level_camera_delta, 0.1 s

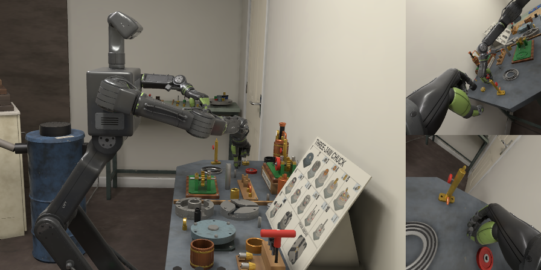R 163 524 1872, 0 100 0, 23 0 97, 6, tips 15 36 125, 24 57 126, 6 57 125, -10 40 61, -21 39 55. L 3 341 2064, 28 91 -30, -63 41 66, 35, tips 15 -13 125, 15 -81 126, 6 -43 74, -10 -40 66, -21 -39 60. Base. Camera 546, 1 21 98, 100 -3 0

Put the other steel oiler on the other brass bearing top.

R499493499500500500494t500507498i500497498m500497498r500501500l500501500 L500500500500500500499t500500500i500500500m500500500r500500500l500500500 B500500500
